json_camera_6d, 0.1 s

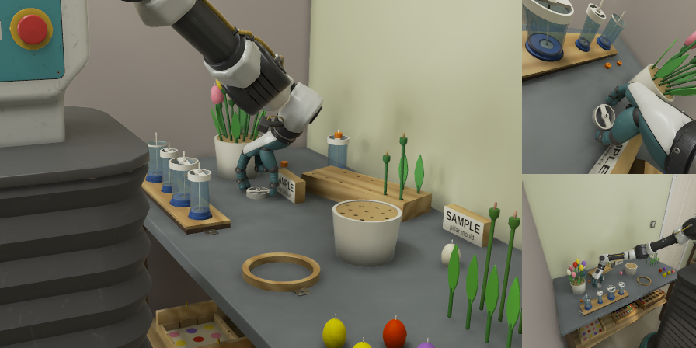R -5 29 1664, -1 96 28, -76 -19 62, 64, tips 15 7 125, 23 87 125, 6 87 125, -10 41 65, -21 39 59. Base. Camera 523, 1 -96 -29
{"arm": {"position": [-0.005, 0.029, 1.664], "rotation": [-0.646, 0.210, -0.734, -0.763, -0.188, 0.618], "gripper": 0.064, "thumb": [0.015, 0.007, 0.125], "index": [0.023, 0.087, 0.125], "middle": [0.006, 0.087, 0.125], "ring": [-0.010, 0.041, 0.065], "little": [-0.021, 0.039, 0.059]}, "base": [0.000, 0.000, 0.000]}

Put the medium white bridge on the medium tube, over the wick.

{"arm": {"position": [-0.006, 0.034, 1.665], "rotation": [-0.645, 0.211, -0.734, -0.764, -0.187, 0.618], "gripper": 0.064, "thumb": [0.015, 0.007, 0.125], "index": [0.023, 0.087, 0.125], "middle": [0.006, 0.087, 0.125], "ring": [-0.010, 0.041, 0.065], "little": [-0.022, 0.040, 0.058]}, "base": [0.000, 0.000, 0.000]}
